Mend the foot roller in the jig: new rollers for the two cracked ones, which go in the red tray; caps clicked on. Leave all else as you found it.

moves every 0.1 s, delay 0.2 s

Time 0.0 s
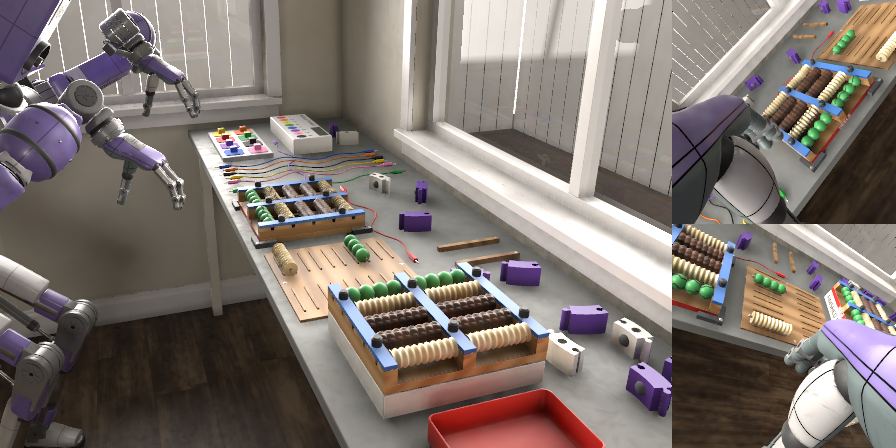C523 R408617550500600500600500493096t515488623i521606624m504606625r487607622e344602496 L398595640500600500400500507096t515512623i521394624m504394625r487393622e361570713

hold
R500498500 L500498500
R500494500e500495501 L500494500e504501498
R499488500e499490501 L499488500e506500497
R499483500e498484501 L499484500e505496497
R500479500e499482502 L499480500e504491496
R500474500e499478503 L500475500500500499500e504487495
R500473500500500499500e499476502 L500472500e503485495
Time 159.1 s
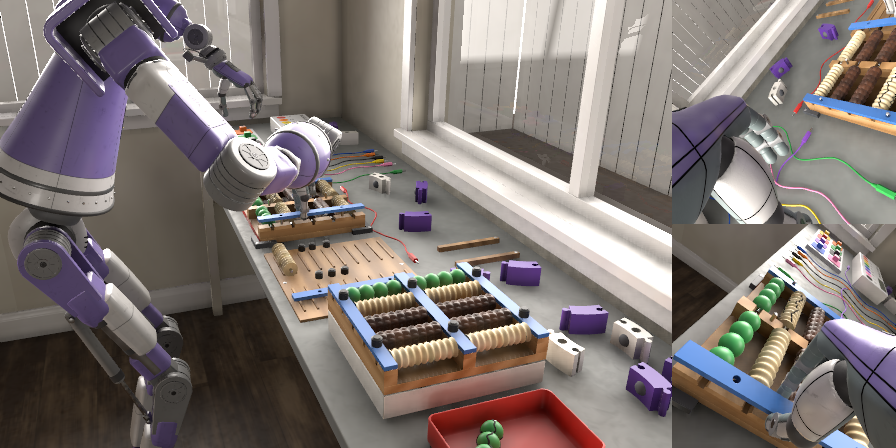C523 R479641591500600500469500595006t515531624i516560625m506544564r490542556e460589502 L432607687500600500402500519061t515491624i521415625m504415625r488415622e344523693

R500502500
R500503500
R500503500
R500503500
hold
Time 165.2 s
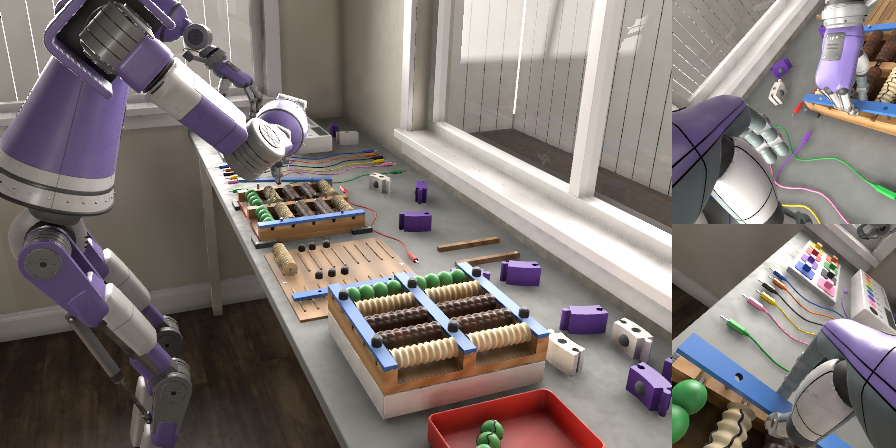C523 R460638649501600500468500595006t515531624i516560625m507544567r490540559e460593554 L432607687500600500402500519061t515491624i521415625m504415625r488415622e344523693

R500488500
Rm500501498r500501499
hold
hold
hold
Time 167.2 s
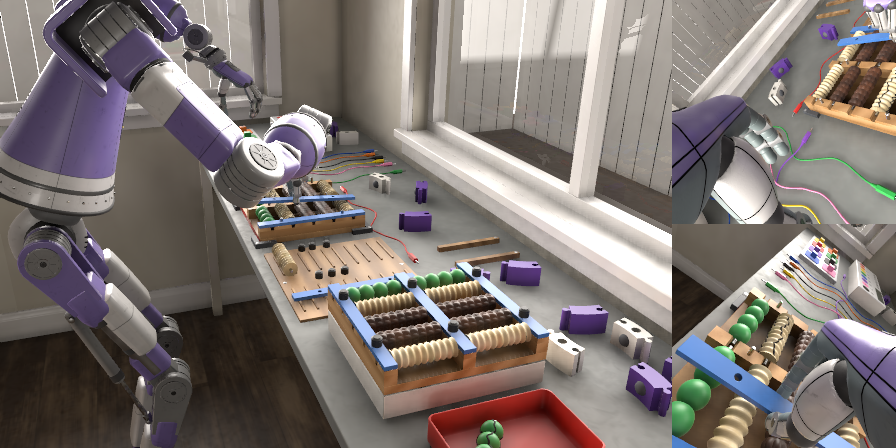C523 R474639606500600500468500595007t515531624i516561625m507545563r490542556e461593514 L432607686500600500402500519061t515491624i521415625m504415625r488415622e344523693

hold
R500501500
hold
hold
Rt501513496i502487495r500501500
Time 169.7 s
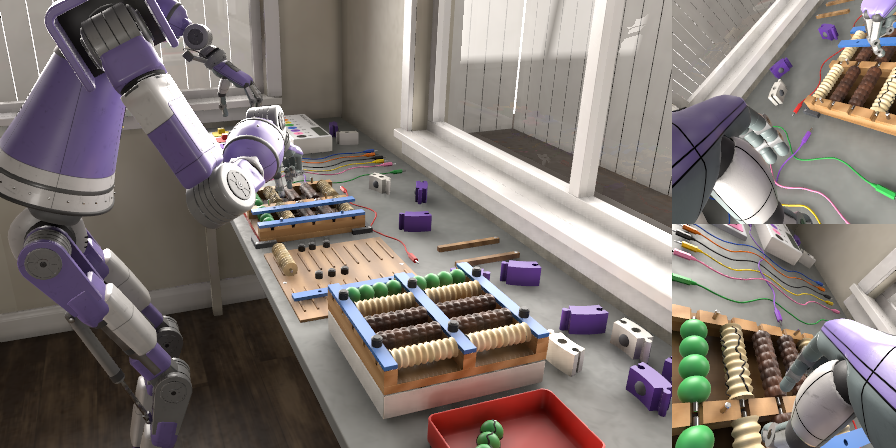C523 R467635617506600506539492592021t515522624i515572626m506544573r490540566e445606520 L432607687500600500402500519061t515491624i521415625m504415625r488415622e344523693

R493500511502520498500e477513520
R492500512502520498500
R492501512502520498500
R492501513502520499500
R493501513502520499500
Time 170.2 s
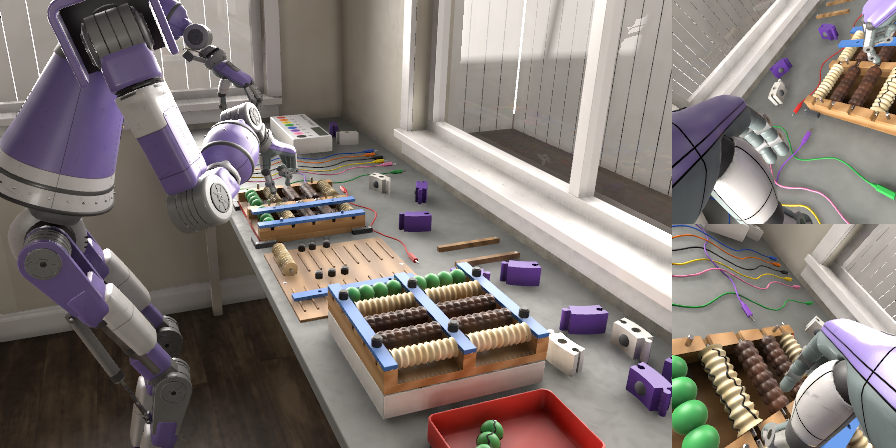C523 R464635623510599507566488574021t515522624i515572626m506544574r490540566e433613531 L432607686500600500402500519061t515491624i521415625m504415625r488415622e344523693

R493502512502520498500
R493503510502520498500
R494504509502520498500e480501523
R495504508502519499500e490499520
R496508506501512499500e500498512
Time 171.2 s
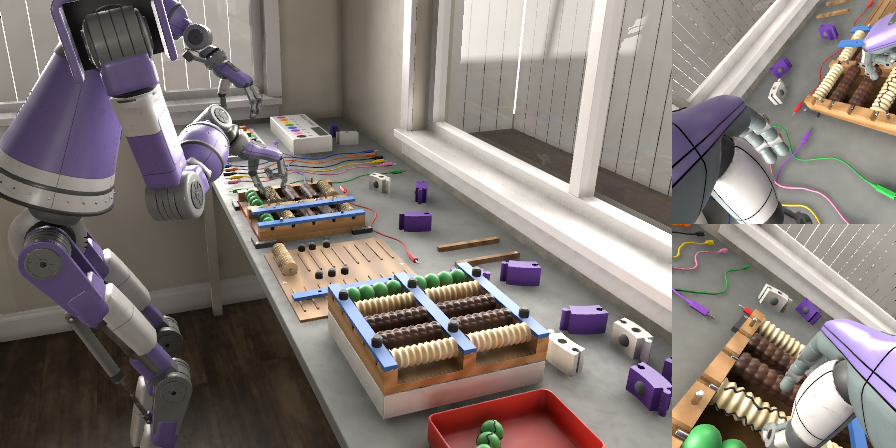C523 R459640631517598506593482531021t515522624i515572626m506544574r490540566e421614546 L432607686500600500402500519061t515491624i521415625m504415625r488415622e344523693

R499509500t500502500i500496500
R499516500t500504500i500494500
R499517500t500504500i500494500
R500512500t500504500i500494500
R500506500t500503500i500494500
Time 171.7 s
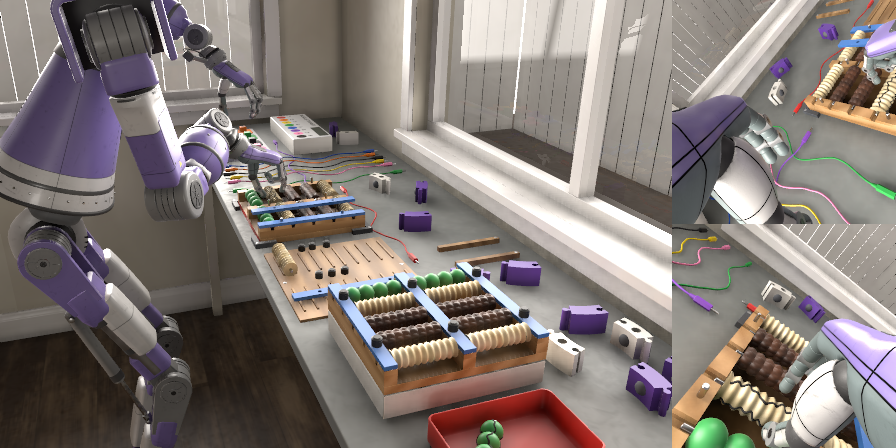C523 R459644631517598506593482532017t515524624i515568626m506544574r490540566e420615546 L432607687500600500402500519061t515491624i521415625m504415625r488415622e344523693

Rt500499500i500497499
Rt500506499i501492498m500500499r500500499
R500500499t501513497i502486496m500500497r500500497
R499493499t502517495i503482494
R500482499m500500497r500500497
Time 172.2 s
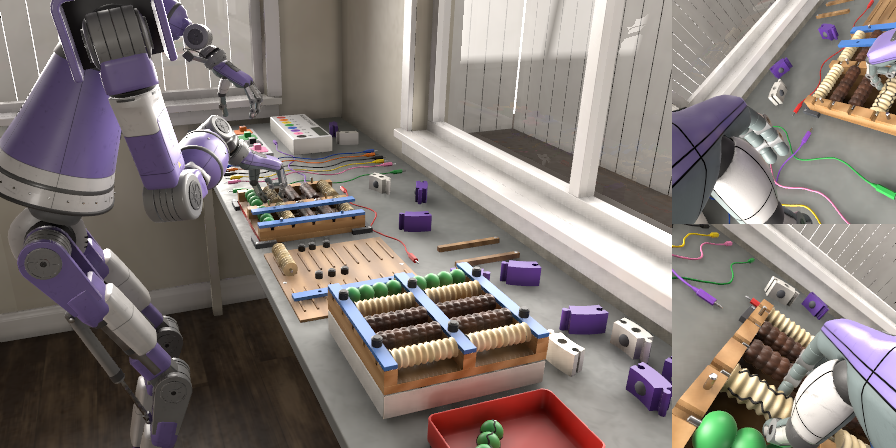C523 R459646631517598506593482532014t515526624i515566626m506544573r490540565e420615545 L432607687500600500402500519061t515491624i521415625m504415625r488415622e344523693

R502467497t501517495i503481494m500500497r500500497
R506459490m500500497e517497500
R513463476m500500497r500500497e528496486
R521473461i502483494m500500497r500501497e527497471
R525481453e519498463
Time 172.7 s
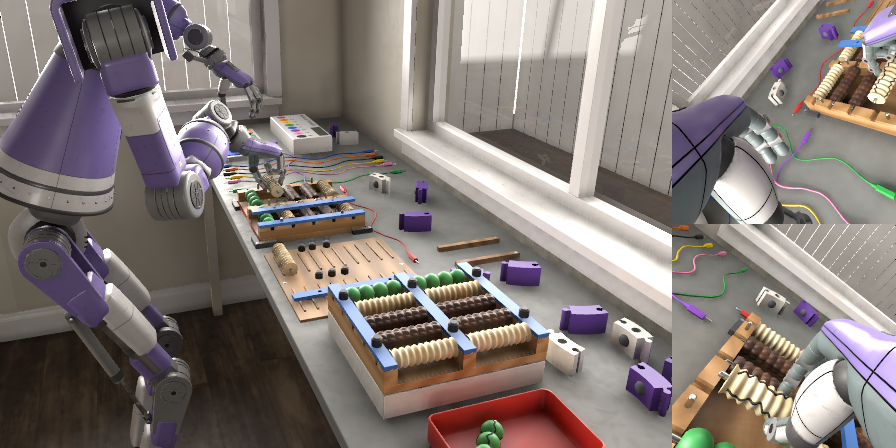C523 R460633628517598506593482532013t515527624i515564625m506544569r490540561e426614544 L432607687500600500402500519061t515491624i521415625m504415625r488415622e344523693

R525483452m500500497r500501498e512498461
R525484452e506498462
R526485451e506495461
R526485451t502518495i503483495m500501498r500501499e509492459
R526484451e510488458
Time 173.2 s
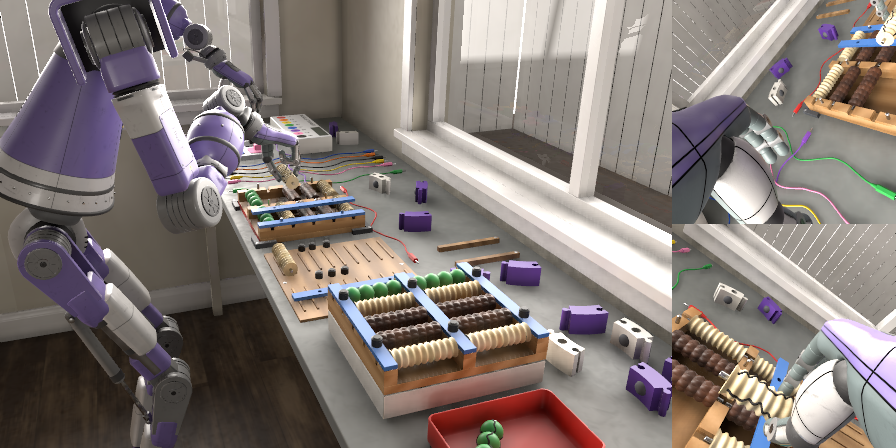C523 R474622602516598506593483532013t515526624i515564625m506544564r490542557e432613524 L432607687500600500402500519061t515491624i521415625m504415625r488415622e344523693

R526486452e508486457
R526488451500502500500e506483456
R525492451500505500500
R526496451499507500500
R526499451499508500500
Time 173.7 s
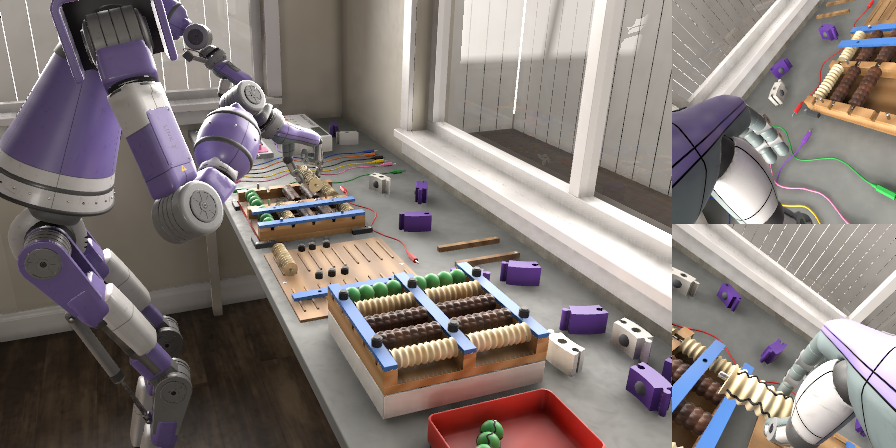C523 R487616579517598506594482530013t515527624i516564626m506545563r490542556e436605502 L432607687500600500402500519061t515491624i521415625m504415625r488415622e344523693

R527500449500509500500
R526500450500509500500
R527500449500509500500e494477468
R527500450500509500500e494477471
R527500449499509499500e493478475
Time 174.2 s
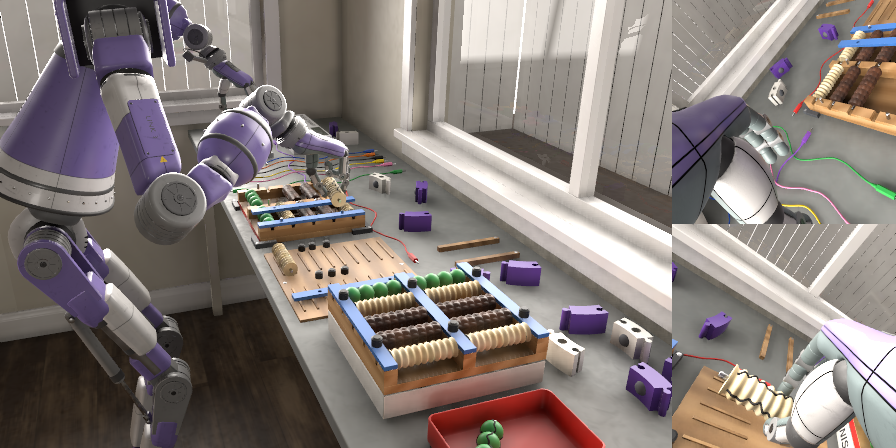C523 R502615551517599503597483515013t515527624i516564626m506545563r490542556e433595484 L432607686500600500402500519061t515491624i521415625m504415625r488415622e344523693

R526500450499509499500
R526500449500509500500
R527500449500509500500
R526500450500509500500
R527500449499509500500
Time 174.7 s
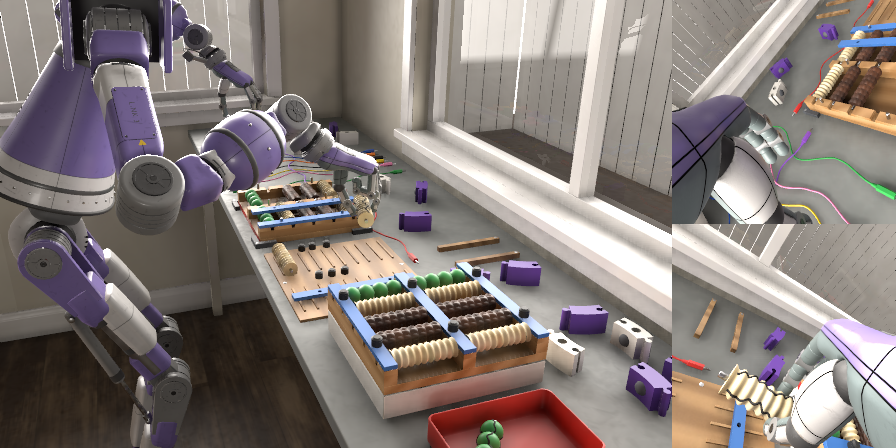C523 R514615528517599501599483501013t515527624i516564626m506545563r490542556e430585474 L432607687500600500402500519061t515491624i521415625m504415625r488415622e344523693

R526500450499509500500
R527499450499509499500
R526500451500509499500e506490495
R526500450500509499500
R527499449500509500500
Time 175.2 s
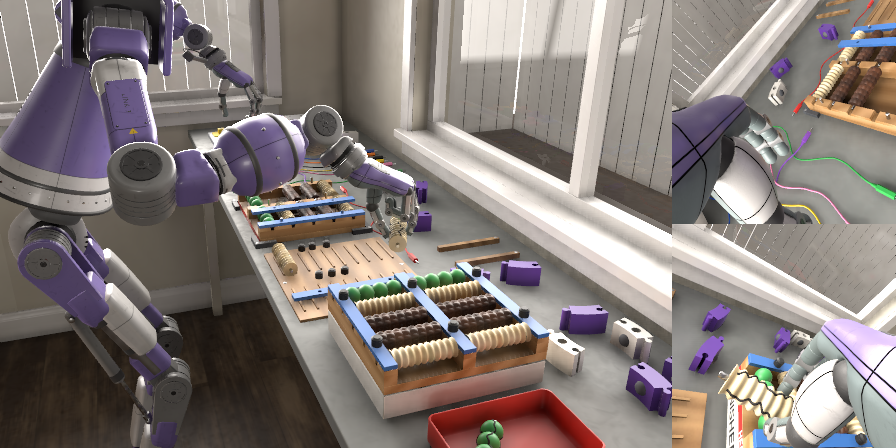C523 R528615503517599498598483486013t515527624i516564626m506545563r490542556e431580470 L432607686500600500402500519061t515491624i521415625m504415625r488415622e344523693

R526500450499508500500
R526500451499508500500
R526500451500509499500
R525499454500509499500
R519500464499507500500
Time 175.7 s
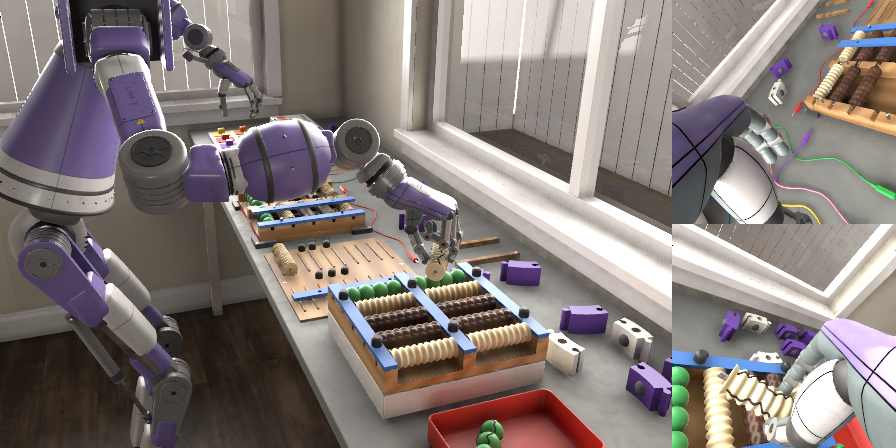C523 R542615477516599495594483472013t515527624i516564626m506545563r490542556e439576471 L432607687500600500402500519061t515491624i521415625m504415625r488415622e344523693

R513500476499504500500
R506500488
hold
R500500500
hold
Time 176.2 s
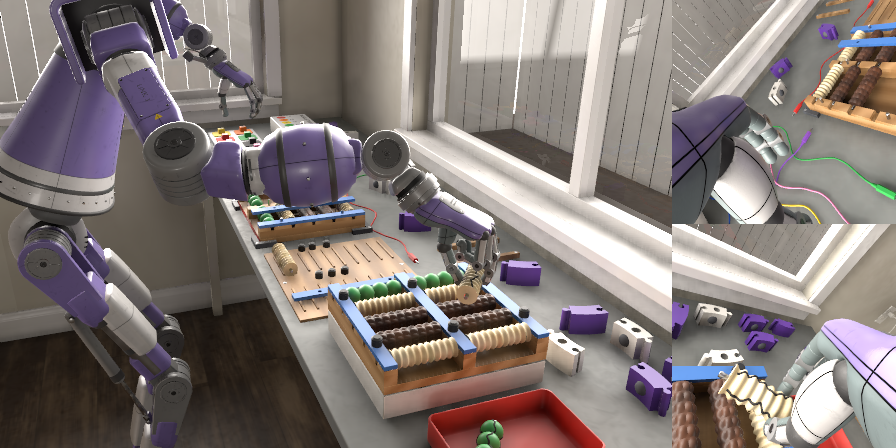C523 R550615463516599494592483464013t515527624i516564626m506545563r490542556e444575473 L432607687500600500402500519061t515491624i521415625m504415625r488415622e344523693

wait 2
B500498500
B500494500
B500488500
B500482500
B500476499
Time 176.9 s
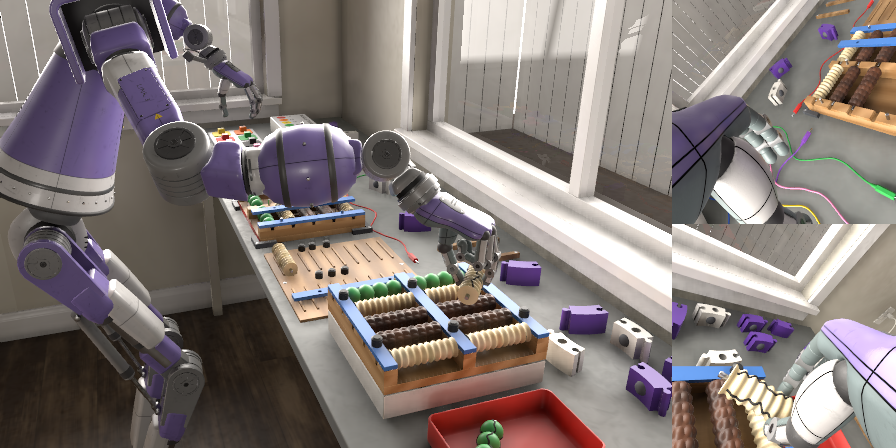C523 R550615462516598493592482464013t515527624i516564626m506545563r490542556e445575471 L432607686500600500402500519061t515491624i521415625m504415625r488415622e344523691

B500471499
B500468499
B499466500
B499463500
B500462500
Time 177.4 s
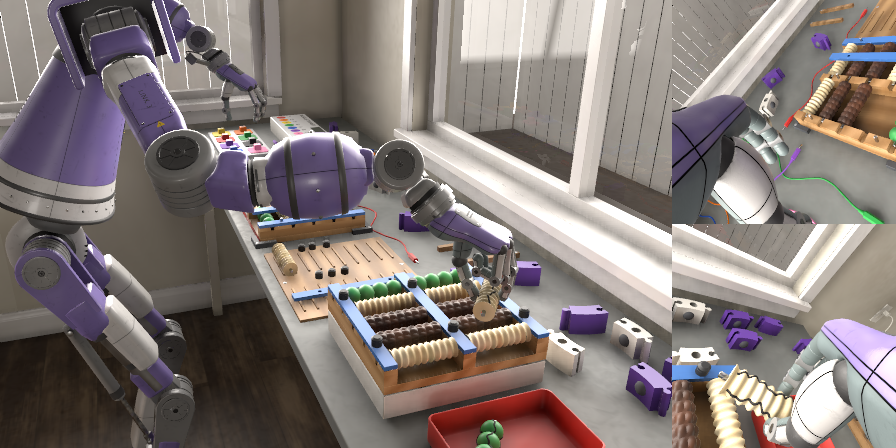C523 R554615449516598493591482464013t515527624i516564626m506545563r490542556e449575457 L437607672500600500402500520061t515491624i521415625m504415625r488415622e350523677

Rt503518495r500501499 B500463499
B500465499
B500467499
B500470500
B500475500
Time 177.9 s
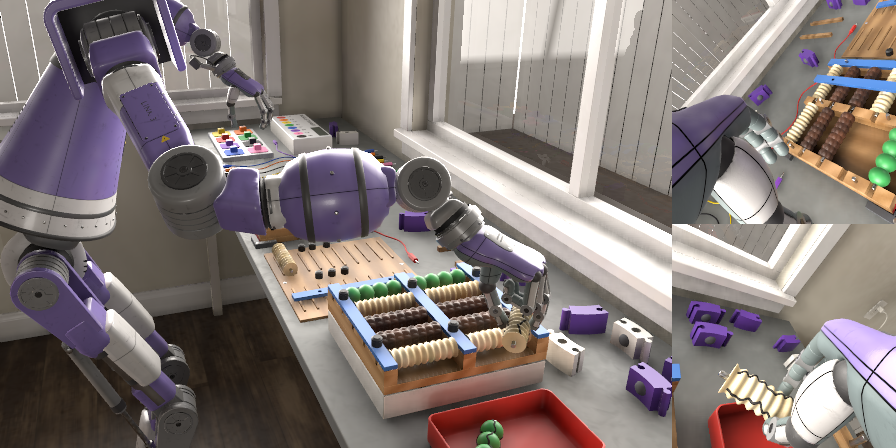C523 R561615429516598493591482463013t516527624i516564626m506545563r490543555e455575439 L444607653500600500402500520061t515491624i521415625m504415625r488415622e356523659

R500499501 B500480500
B500486499
B499493500
hold
hold
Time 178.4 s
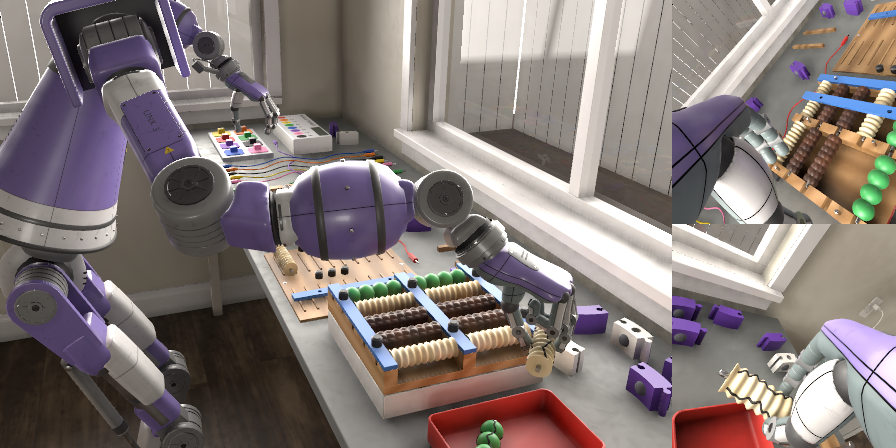C523 R564616420516598494591483463013t516527624i516564626m506545563r490543555e458575430 L447607644500600500402500520061t515491624i521415625m504415625r488415622e359523651

hold
hold
hold
hold
hold
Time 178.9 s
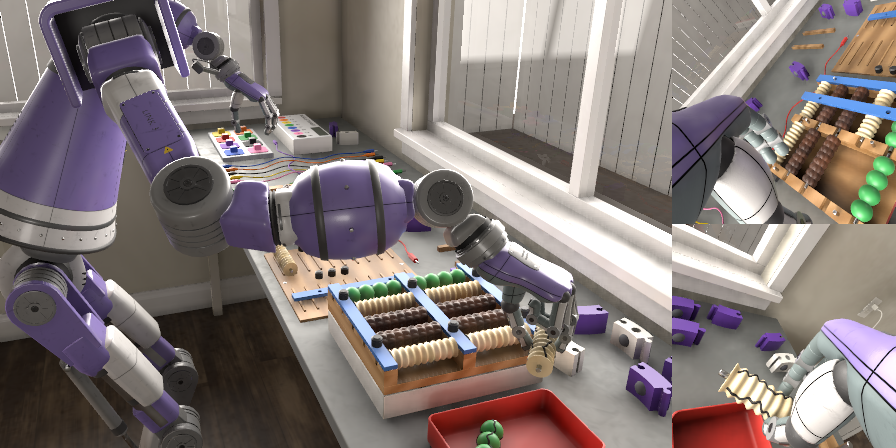C523 R564615420516598493591482463013t516527624i516564626m506545563r490543555e458575431 L447607644500600500402500520061t515491624i521415625m504415625r488415622e359523651

R500511500
R501523499
R501538498
R501546497
R500552498
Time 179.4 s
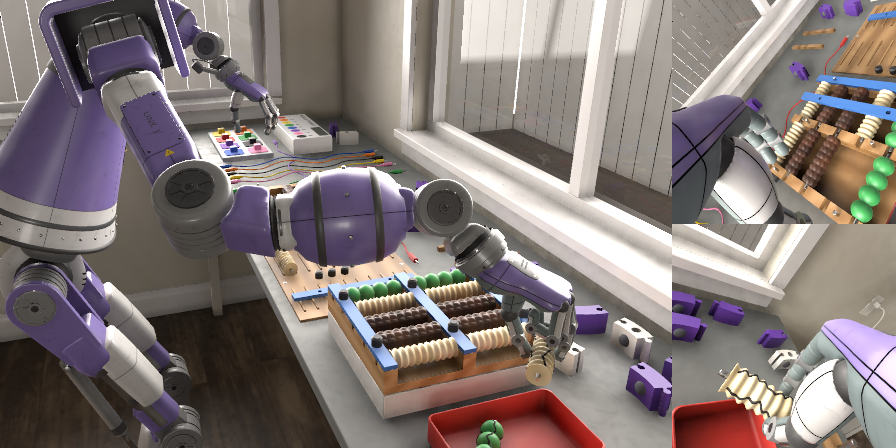C523 R564624419516598493591483463013t516527624i516564626m506545563r490543555e459578433 L447607644500600500402500520061t515491624i521415625m504415625r488415622e359523651

R500551499
R500544500
R501532500
R500523500
R500514500
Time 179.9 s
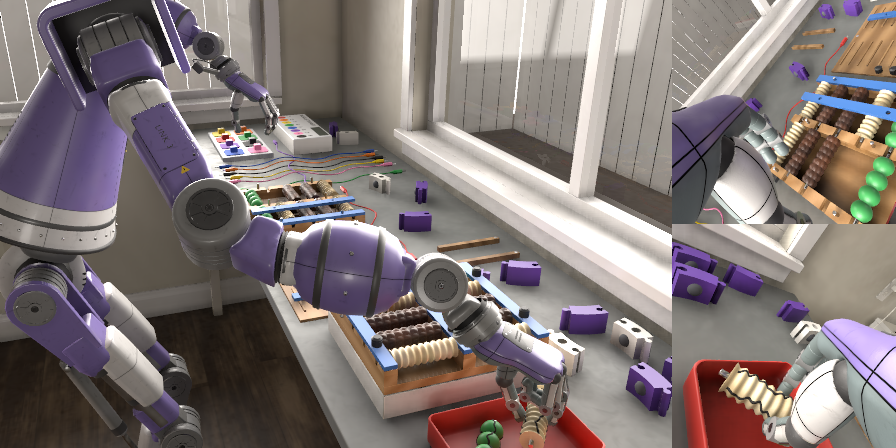C523 R564645419516598494591483463013t516527624i516564626m506545563r490543555e462585442 L447607644500600500402500520061t515491624i521415625m504415625r488415622e359523651

R500507500
hold
hold
Rt501514496i502487496
Rt500505499i500496499
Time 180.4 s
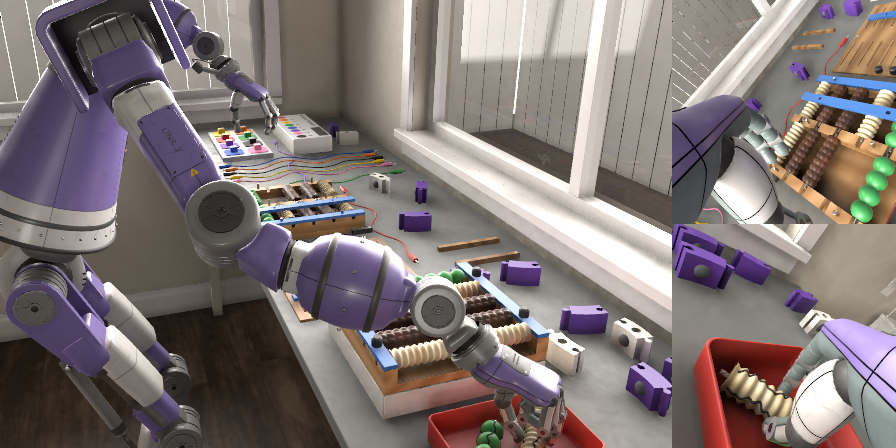C523 R564651419516598493591482463014t516526624i515565626m506545563r490543555e464586444 L447607644500600500402500520061t515491624i521415625m504415625r488415622e359523651

R500500499500501500500t500499500i500501500
Rt500498500i500501500
Rt500498500i500501500
R500498500t500498500i500502500
R500489500t500495500i500507500m500499502r500499502
R500479500t500493500i500509500m500499505r500499505
R500469500t500495500i500507500m500498507r500499505
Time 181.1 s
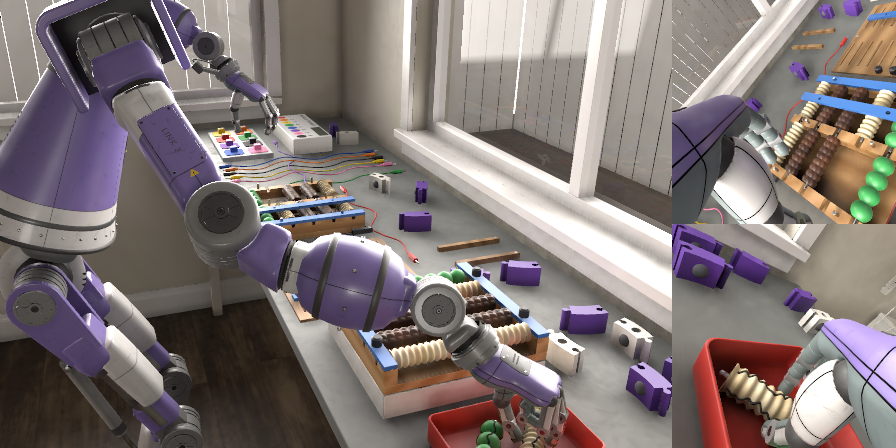C523 R564649419516598493591482463019t516523624i515569626m506545563r490543556e463586443 L447607644500600500402500520061t515491624i521415625m504415625r488415622e359523651

R499463500t499498500m500499507r500499505
R499453500m500500506r500499505
R497449504r500499504
R488455516501496500500m500501503r500499503
R477468529501493501500r500499502e474486476
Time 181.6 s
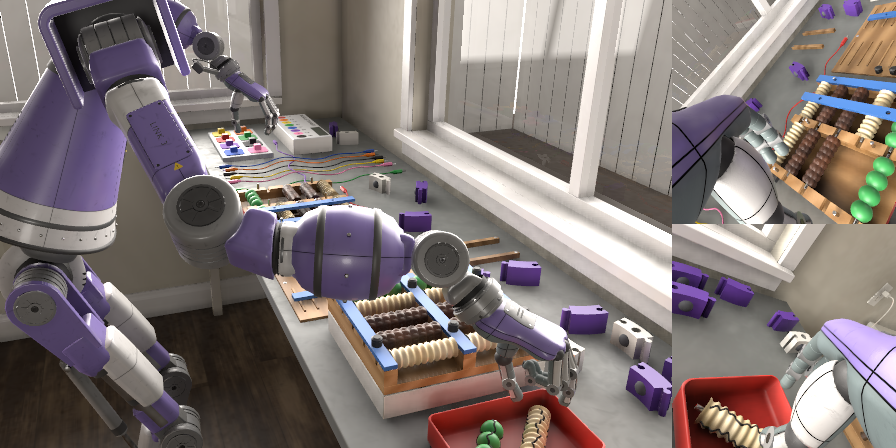C523 R564628419517598493591482463026t515518624i515576626m506543573r490541564e458580435 L447607644500600500402500520061t515491624i521415625m504415625r488415622e359523651

R468483538500491501500m500500501
R464493543500490501500
R463499545501490500500
R464499544501490500500
R463499544500490501500
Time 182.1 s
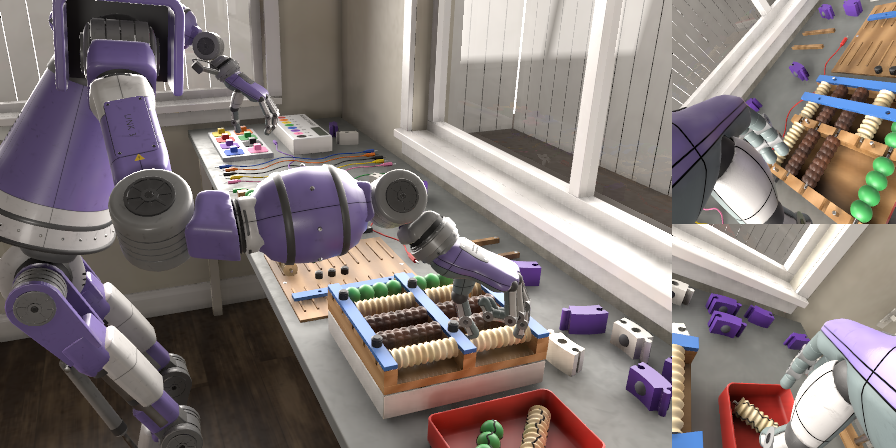C523 R546619440518598496596482478027t515518624i515576626m506544574r490540566e443577425 L447607644500600500402500520061t515491624i521415625m504415625r488415622e359523651

R463499545500490501500
R463499545501490500500
R463499545501490500500
R463498545500490501500
R464498544500490501500
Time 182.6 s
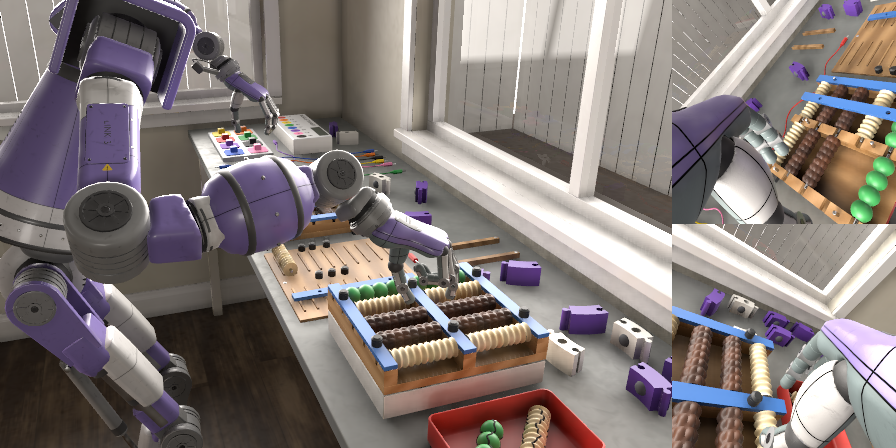C523 R529618461518598499598482494027t515518624i515576626m506544574r490540566e431581425 L447607644500600500402500520061t515491624i521415625m504415625r488415622e359523651

R463499545501490501500e487503501
R464499544501490500500
R470498543500490500500
R479498541500490501500
R490498542500490501500
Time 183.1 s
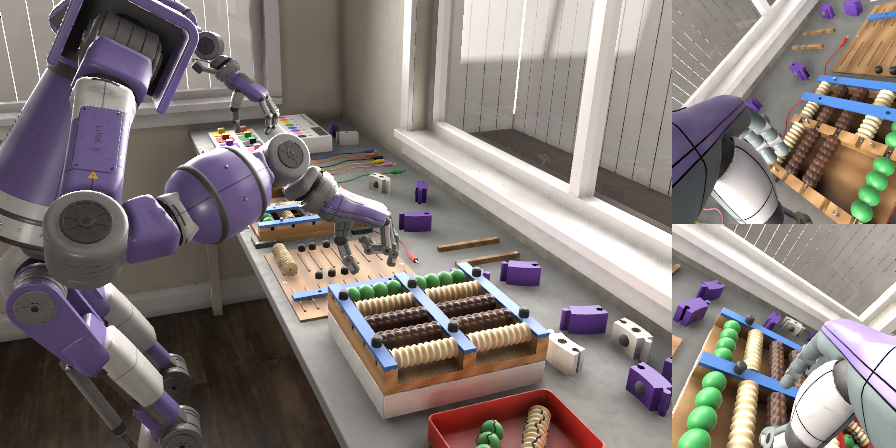C523 R510617483518598501598482511027t515518624i515576626m506544574r490540566e425584426 L447607644500600500402500520061t515491624i521415625m504415625r488415622e359523651

R499498544501490500500
R501497549501490500500
R498498551500490501500
R496498543500492500500
R496499532500495500500
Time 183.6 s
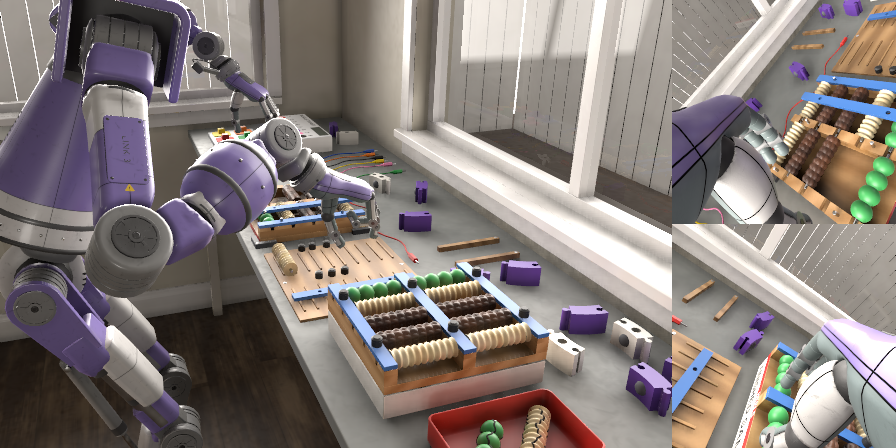C523 R507616507517599504595483528027t515518624i515576626m506544574r490540566e438592435 L447607644500600500402500520061t515491624i521415625m504415625r488415622e359523651

R497499517
hold
R500500500
hold
hold
hold
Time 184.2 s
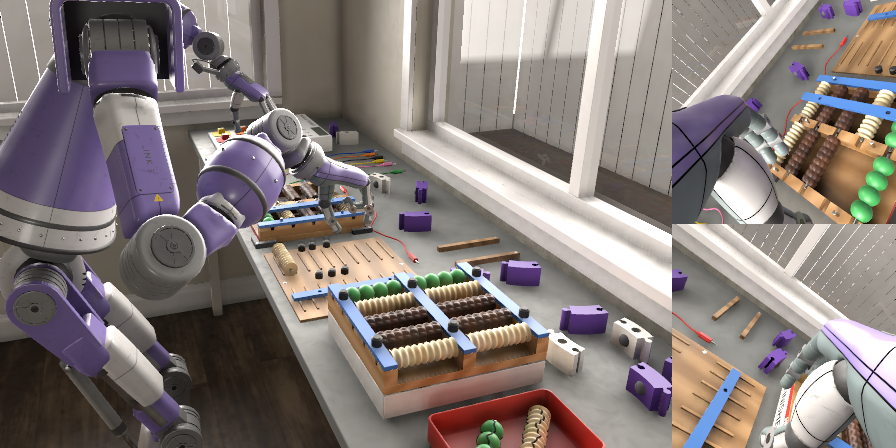C523 R506615516516599505593483532027t515518624i515576626m506544574r490540566e442597442 L447607644500600500402500520061t515491624i521415625m504415625r488415622e359523651

R500501500
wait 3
B500502500
B500506500
B500511500
B500518500
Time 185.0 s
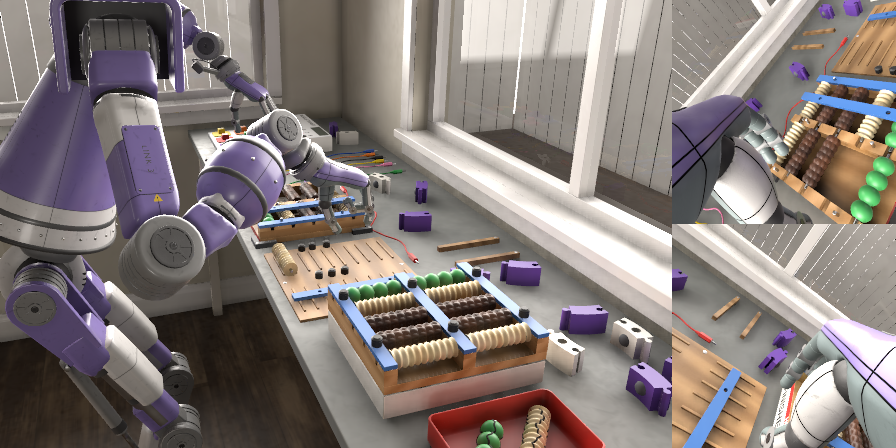C523 R506616516516599505593483532027t515518624i515576626m506544574r490540566e442597442 L447607644500600500402500520061t515491624i521415625m504415625r488415622e358523652

B500524500
B500529500
B500532500
B500535500
B500537499
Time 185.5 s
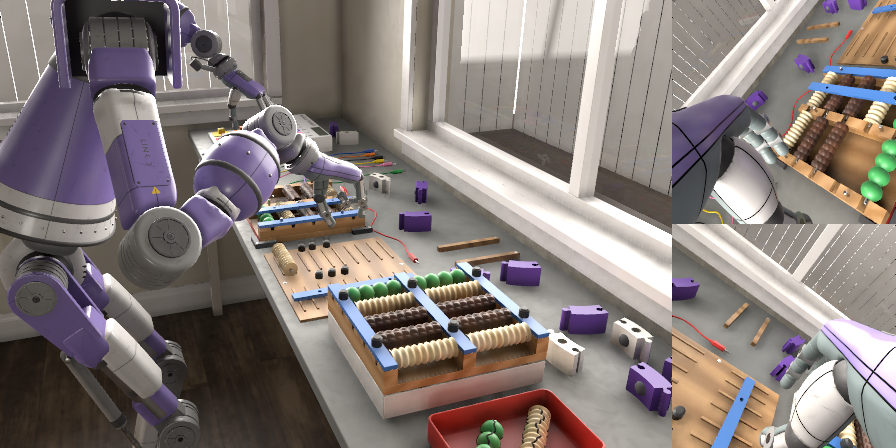C523 R502615527516599505593483532027t515518624i515576626m506544574r490540566e438597454 L443607655500600500402500520061t515491624i521415625m504415625r488415622e354523663

B499538499
B499536500
B500535500
B500533500
B500529500
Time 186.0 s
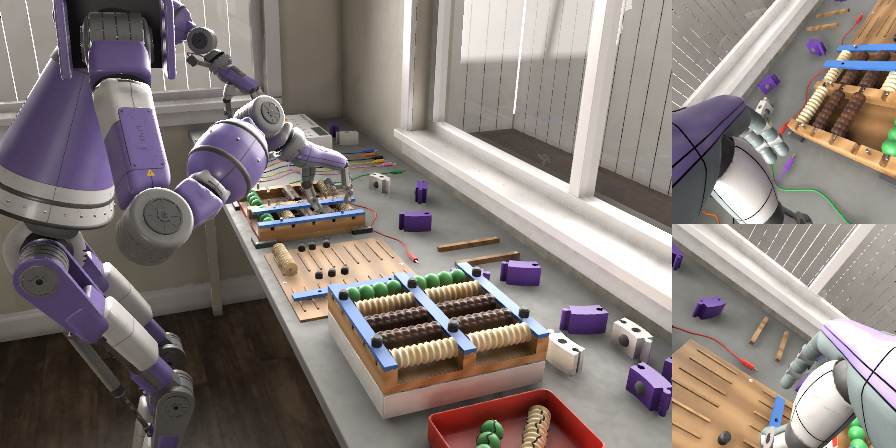C523 R496615544517598505593483532027t515518624i515576626m506544574r490540566e431597472 L437607673500600500402500520061t515491624i521415625m504415625r488415622e348523681

B500524500
B500519500
B500513500
hold
hold
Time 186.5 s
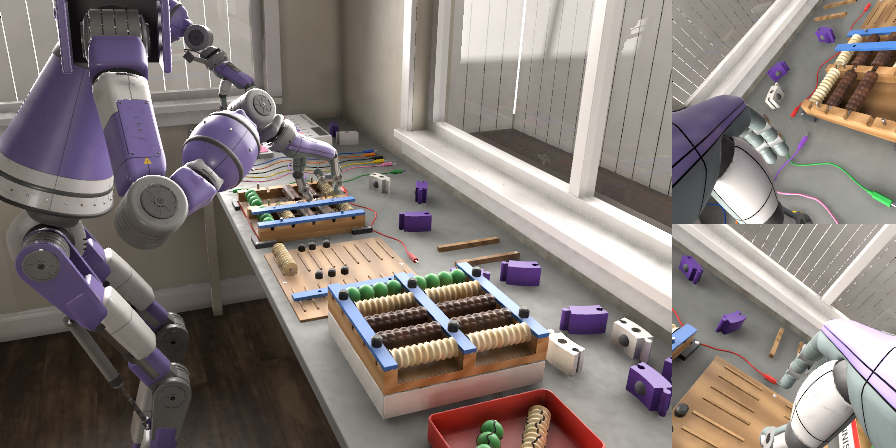C523 R491615557517599505593483532027t515518624i515576626m506544574r490540566e428597483 L433607685500600500402500520061t515491624i521415625m504415625r488415622e344523692

hold
hold
hold
R493509499
R486521496
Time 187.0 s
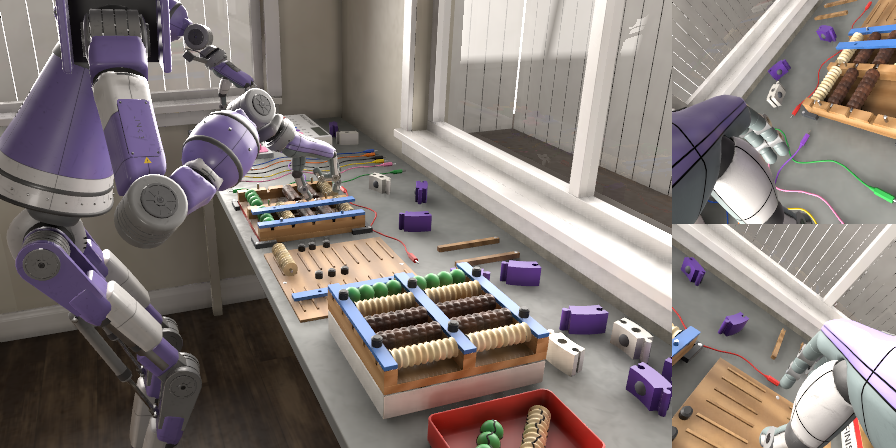C523 R491615557516598505593483532027t515518624i515576626m506544574r490540566e428597483 L433607685500600500402500520061t515491624i521415625m504415625r488415622e344523692

R474533494
R466539492
R462544492
R465544492
R476537495
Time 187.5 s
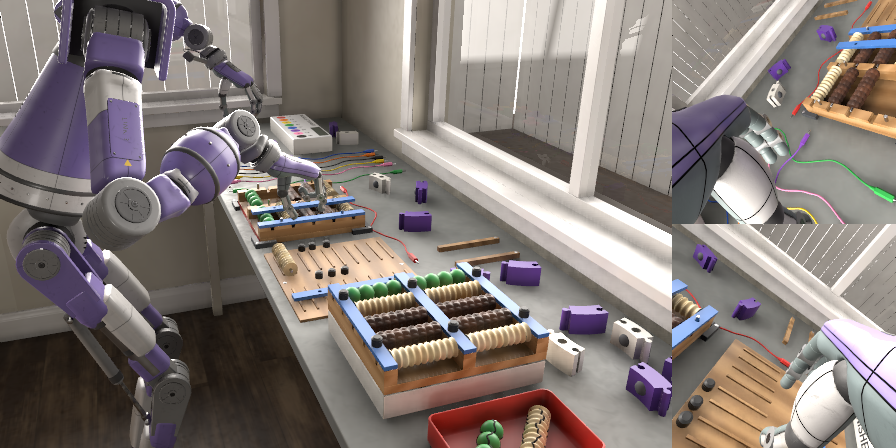C523 R480629554516599505593483532027t515518624i515576626m506544574r490540566e409596478 L433607685500600500402500520061t515491624i521415625m504415625r488415622e344523692

R487528497
R497514499
R500506500
hold
hold
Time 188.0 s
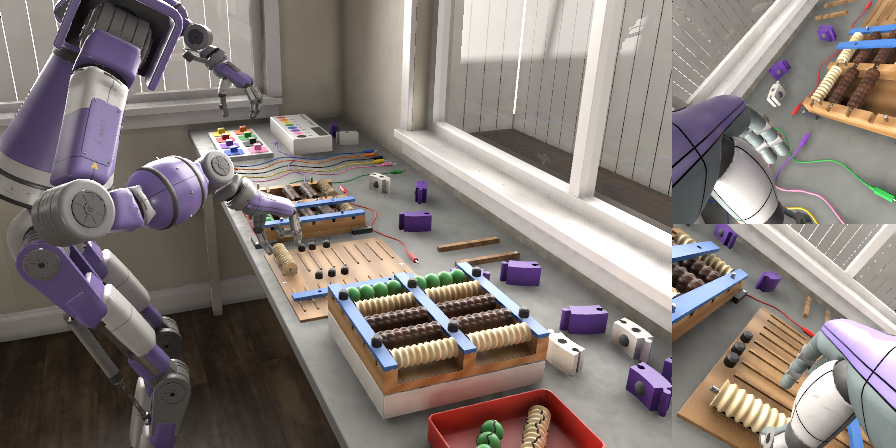C523 R472644552517598505593483532027t515518624i515576626m506544574r490540566e400596478 L433607685500600500402500520061t515491624i521415625m504415625r488415622e344523692

hold
hold
hold
R501499499
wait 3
R500509500t500505500i500494499
